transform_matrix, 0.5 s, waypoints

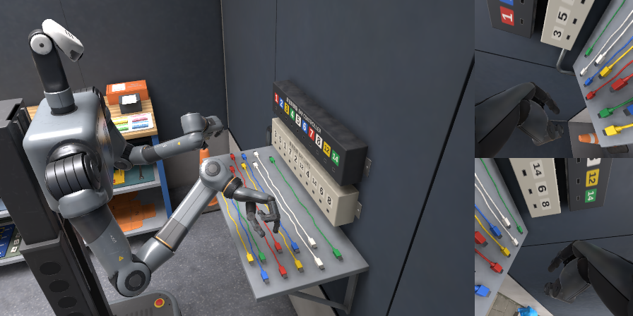R 524 -317 178, 5 -71 -70, 96 -16 23, 11, tips 17 27 124, 25 65 125, 6 44 75, -13 40 67. L 502 302 150, -5 62 -78, -94 -30 -18, 10, tips 17 -27 124, 25 -65 125, 6 -44 75, -13 -40 67. Base. Camera 275 -961 870, 21 81 -55, 96 -28 -4
right matrix: 0.277 0.959 0.052 0.524 0.684 -0.159 -0.712 -0.317 -0.675 0.233 -0.700 0.178; gripper: 0.011; thumb: 0.017 0.027 0.124; index: 0.025 0.065 0.125; middle: 0.006 0.044 0.075; ring: -0.013 0.040 0.067
left matrix: 0.344 -0.937 -0.054 0.502 -0.721 -0.301 0.625 0.302 -0.602 -0.176 -0.779 0.150; gripper: 0.010; thumb: 0.017 -0.027 0.124; index: 0.025 -0.065 0.125; middle: 0.006 -0.044 0.075; ring: -0.013 -0.040 0.067
base: 0.000 0.000 0.000

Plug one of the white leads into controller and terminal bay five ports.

right matrix: 0.343 0.939 -0.035 0.503 0.733 -0.290 -0.615 -0.328 -0.588 0.185 -0.787 0.153; thumb: 0.016 0.027 0.123; middle: 0.006 0.044 0.074; ring: -0.013 0.041 0.067
left matrix: 0.344 -0.938 -0.054 0.502 -0.721 -0.300 0.625 0.302 -0.602 -0.176 -0.779 0.149; thumb: 0.016 -0.027 0.123; middle: 0.006 -0.043 0.075; ring: -0.013 -0.040 0.066
